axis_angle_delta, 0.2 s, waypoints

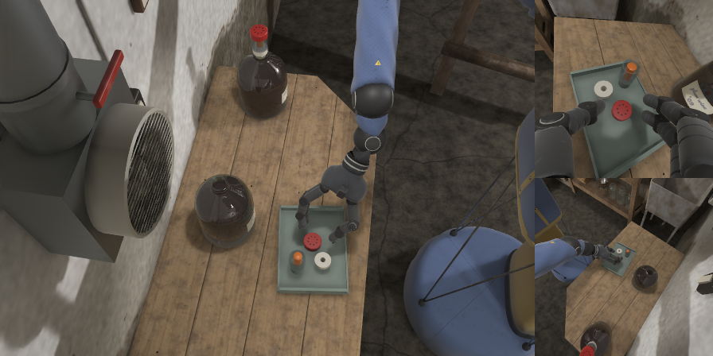R 636 199 893, 32 58 -75, 94 -29 17, 60, tips 0 -42 176, 15 41 178, -15 40 178. Base. Camera 613 745 2057, 14 -49 -86, -98 -20 -4

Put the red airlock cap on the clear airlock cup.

position: 0.1 0.1 -0.3; rotation: 0.27 -0.28 -0.92 0.8; gripper: 6.0; thumb: 0.0 0.0 0.0; index: 0.0 0.0 0.0; middle: 0.0 0.1 0.0
base: 0.0 -0.1 0.0
